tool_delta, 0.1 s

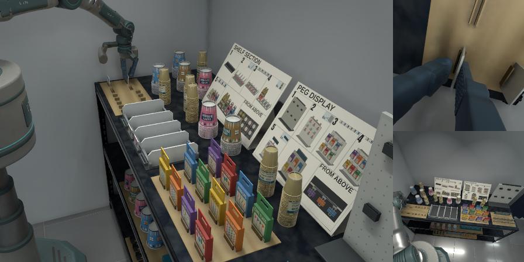R -335 712 1732, -4 100 9, -92 0 -40, 12. Base. Camera 746, 1 51 86, 100 -2 0

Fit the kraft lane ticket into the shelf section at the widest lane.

R500500500500500500488 B500500500
